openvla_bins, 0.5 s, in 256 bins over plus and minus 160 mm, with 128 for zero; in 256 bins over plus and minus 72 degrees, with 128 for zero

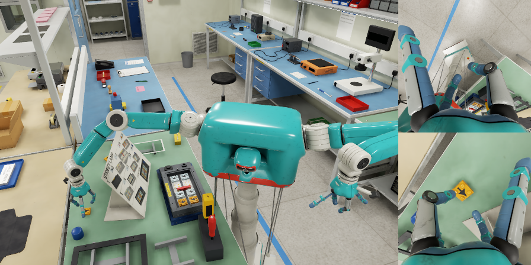R -549 339 1392, 2 84 54, 96 -17 23, 48, tips 0 -31 123, 95 0 110, 0 31 123, -92 0 112. L 482 255 1006, 3 84 54, 8 53 -84, 22, tips 0 18 123, 95 0 110, 0 -18 124, -96 0 108. Base. Camera 1071, -3 -85 -53

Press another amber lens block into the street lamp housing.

125 160 145 128 131 131 97 128 128 128 128 128 128 128 128 128 128 128 128 128 128 128 128 128 128 45 128 128 128 128 128 128 128 128 128 128 128 128 128 128 128
